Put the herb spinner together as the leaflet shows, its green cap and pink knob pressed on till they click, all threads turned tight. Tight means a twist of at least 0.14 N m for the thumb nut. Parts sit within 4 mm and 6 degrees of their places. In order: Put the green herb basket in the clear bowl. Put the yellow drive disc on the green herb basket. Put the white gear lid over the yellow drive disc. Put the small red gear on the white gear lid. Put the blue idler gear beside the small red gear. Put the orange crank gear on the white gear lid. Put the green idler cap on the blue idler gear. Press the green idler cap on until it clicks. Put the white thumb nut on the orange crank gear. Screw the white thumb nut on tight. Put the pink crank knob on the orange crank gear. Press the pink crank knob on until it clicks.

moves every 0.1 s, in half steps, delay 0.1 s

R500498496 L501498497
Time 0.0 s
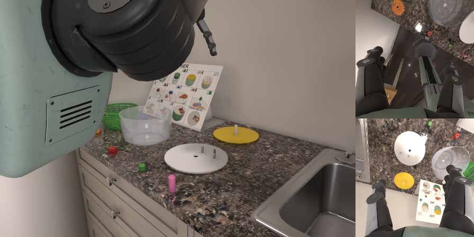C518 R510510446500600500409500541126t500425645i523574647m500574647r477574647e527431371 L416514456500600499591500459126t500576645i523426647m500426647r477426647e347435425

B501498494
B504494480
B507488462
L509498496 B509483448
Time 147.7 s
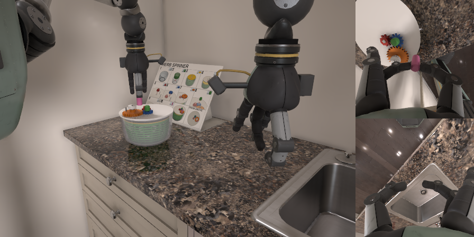C518 R536547342498600501499499600030t500475629i523603629m500522631r477602630e488457285 L465548459499600506521506402015t500518629i523416643m500486630r477421645e397450465

L436500558502480499500e446506483
L464520531503490500500e479516503
L485526510501498502500
hold
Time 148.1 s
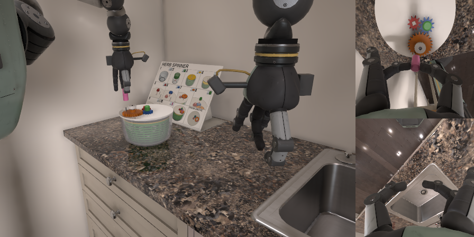C518 R536547342498600501499499600030t500475629i523603629m500522631r477602630e488457286 L452548472499600506536506407015t500518629i523416643m500486630r477422644e384450460

hold
L497498497
hold
hold
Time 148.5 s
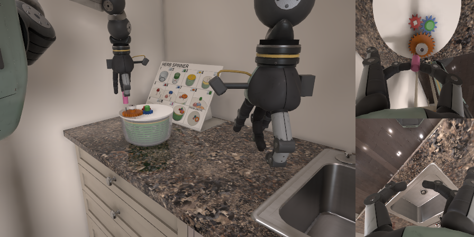C518 R536548342498600501499499600030t500475629i523603629m500522631r477602630e488457285 L452551472498600505535506407015t500518629i523416643m500486630r477422644e384451461

hold
hold
hold
L496500498
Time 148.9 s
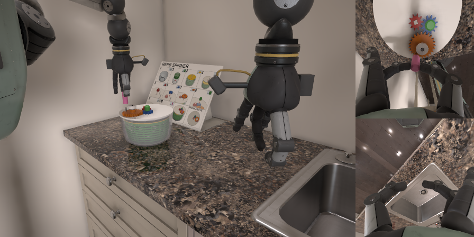C518 R536547342498600501499499600030t500475629i523603629m500522631r477602630e488457286 L452551472498600506535506407015t500518629i523416643m500486630r477422644e384451461

L496502501499500498500
L496504501
L497506500
L499508498
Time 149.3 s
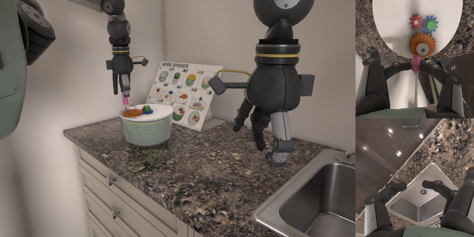C518 R536547342498600501499499600030t500475629i523603629m500522631r477602630e488457285 L452551473499600505535505407015t500518629i523416643m500486630r477422644e384451461

L497510497
L497512497
L497514497
L497516497
